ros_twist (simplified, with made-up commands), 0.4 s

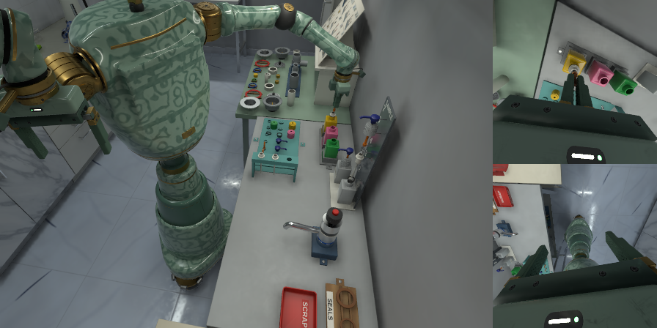R 279 -361 522, 0 0 -100, -72 -69 -1, 110. L 424 599 170, 1 0 -100, 63 -77 1, 6. Base. Camera 782 -453 880, -44 53 -72, 78 63 -1

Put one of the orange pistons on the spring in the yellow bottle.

right_twist: {linear: {x: 0.000, y: 0.000, z: 0.000}, angular: {x: 0.00, y: 0.00, z: 0.00}}
right_gripper: {position: 0.110}
left_twist: {linear: {x: -0.001, y: 0.000, z: -0.008}, angular: {x: 0.00, y: 0.00, z: 0.00}}
left_gripper: {position: 0.000}
cmd_vel: {linear: {x: 0.000, y: 0.000}, angular: {z: 0.000}}
